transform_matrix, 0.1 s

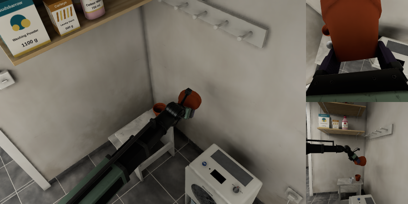R 206 -690 904, 30 -61 -74, -90 -43 -1, 81. Base. Camera -378 -124 1878, 56 -37 -74, -63 -77 -9
matrix: 0.309 -0.904 0.296 0.206 -0.667 -0.427 -0.610 -0.690 0.678 -0.009 -0.735 0.904; gripper: 0.081
base: 0.000 0.000 0.000

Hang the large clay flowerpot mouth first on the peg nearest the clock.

matrix: 0.203 -0.960 0.194 0.172 -0.728 -0.280 -0.626 -0.712 0.655 -0.014 -0.756 0.901; gripper: 0.071
